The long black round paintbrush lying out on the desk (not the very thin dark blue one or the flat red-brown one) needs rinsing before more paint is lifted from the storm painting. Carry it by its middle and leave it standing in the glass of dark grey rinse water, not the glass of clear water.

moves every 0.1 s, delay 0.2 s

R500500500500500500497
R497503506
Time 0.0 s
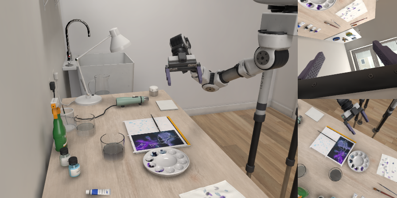C520 R532571483503554416600493499110e582599577

R492507515501498501481
R487514526502497501500
R483522534502497501460
R482527537502496501500
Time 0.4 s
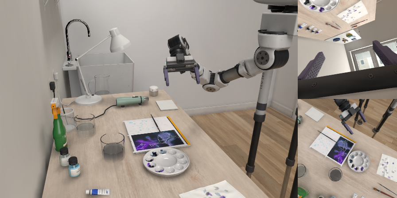C520 R529574490504555416600494501097e584599578

R482530536502496501467
R482532534502497501500
R483534533502497501478
R484535532501497501500
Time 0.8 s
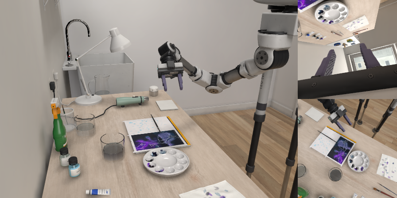C520 R522587505508557418600496507050e588603578

R484536531501497501493
R485537530501497501500e503498503
R486538529501496502500e503490510
R485538529501497502500e500488509
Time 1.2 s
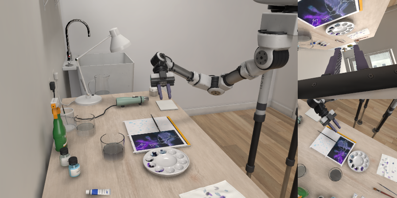C520 R515603519511558419599497512029e590604578

R485539529501497501500e496493503
R487537525501497501500
R489532521501497501500
R492525517501497501500
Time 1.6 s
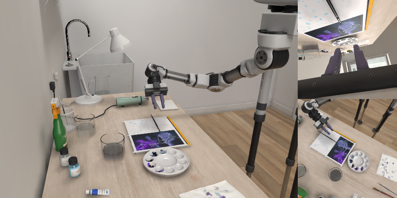C520 R509619531514558420599499517029e589601580

R494518512
R496511507
hold
hold
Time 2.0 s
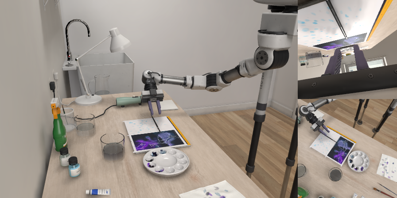C520 R506628537516559421598500520029e586600579

R500501500
R500505500
R499510500
R499516500
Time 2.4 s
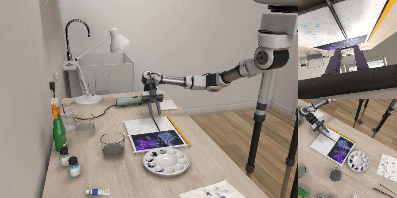C520 R506629537516559421598500520029e586600579

R499519500
R500516500
R500511499
R500508500500500501500
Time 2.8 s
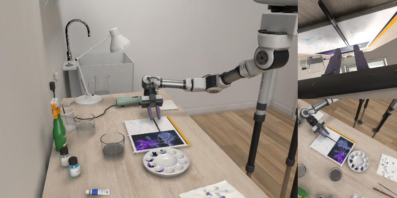C520 R505636537516559421598500520029e586602577

R500505500
hold
hold
R500500500500500500472
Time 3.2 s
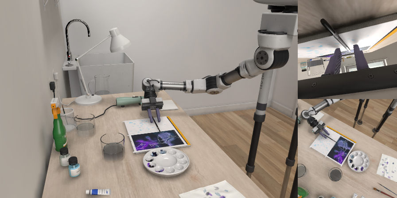C520 R505638537516559421598500520029e586603577

hold
hold
hold
hold
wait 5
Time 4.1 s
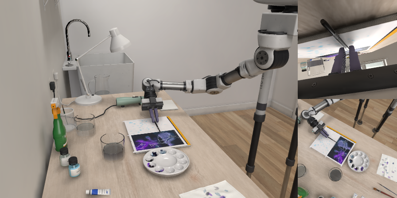C520 R505638537516559421598501520005e586603577

hold
hold
R500496500499500504500
R499492499499500508500
R499487498499500513500
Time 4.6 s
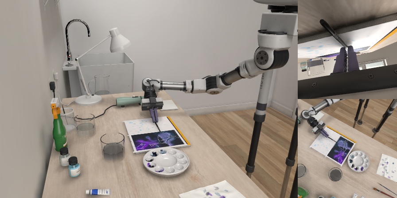C520 R505638537514559420598503520005e587603577

R498483497499501517500
R497482495499501519500
R496482493500500519500
R496481492502500519500
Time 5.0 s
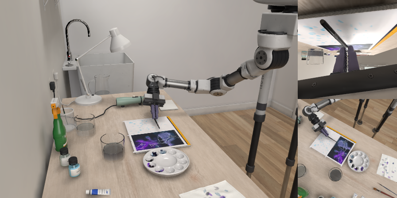C520 R505631536499560420595526519005e594607578

R495481491503500519500
R494481490504500518500
R493481488505500518500
R492481487506500518500
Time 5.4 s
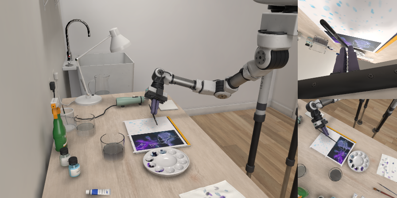C520 R502623532482561423584551521005e600610578

R492481486507500517500
R491482484508500517500
R491482483508500517500
R491482482509500516500
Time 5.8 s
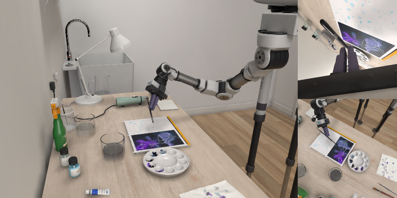C520 R499614526466563430568568528005e602612577

R491482481511500516500
R490483480512500515500
R490483479512500514500
R490484477513500513500
